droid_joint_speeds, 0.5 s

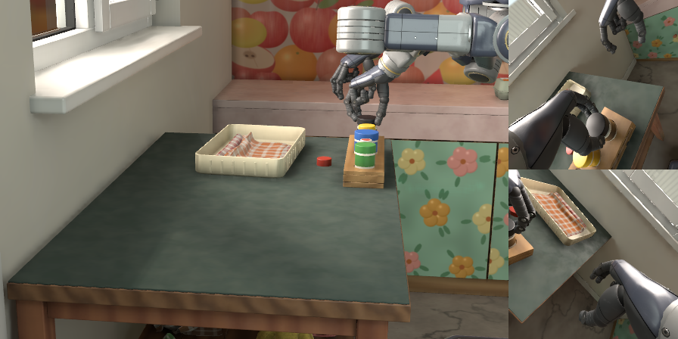R joints 94 62 -75 124 68 -80 7, 389 -310 887, 0 1 -100, 97 24 0, 64, tips 15 7 124, 24 86 125, 6 86 125, -10 40 66, -21 39 59. L joints 7 92 -98 117 47 -76 86, 357 -86 871, 5 -3 -100, -85 52 -6, 41, tips 15 -17 124, 24 -73 125, 6 -73 125, -10 -43 56, -22 -42 51. Torso joints 480. Base. Camera 368 1914 1278, 12 -96 -26, -99 -13 0

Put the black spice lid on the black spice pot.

[0.00, 0.00, 0.00, 0.00, 0.00, 0.00, 0.00, 0.33, 0.000, 0.000, 0.000, 0.000, 0.000, 0.000, 0.000, 0.000, 0.000, 0.000, 0.000, 0.000, 0.000, 0.000, 0.000, -0.01, 0.00, -0.04, 0.00, -0.03, 0.02, 0.03, 0.73, 0.000, 0.000, 0.000, 0.000, 0.000, 0.000, 0.000, 0.000, 0.000, 0.000, 0.000, 0.000, 0.000, 0.000, 0.000, 0.000, 0.000, 0.000, 0.000]
